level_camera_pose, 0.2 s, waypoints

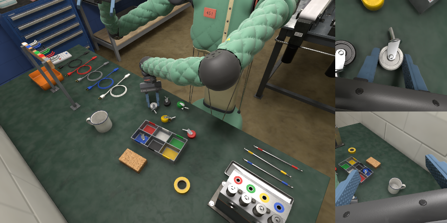R -313 278 790, -1 35 -94, -92 -37 -13, 110. L -144 737 677, 5 80 -60, -99 -3 -12, 39. Camera 760, -7 76 64, 100 9 0
R422570447499535406408463487110 L464684419505580440401497488039

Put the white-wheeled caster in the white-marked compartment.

L464681419512586450401508491029
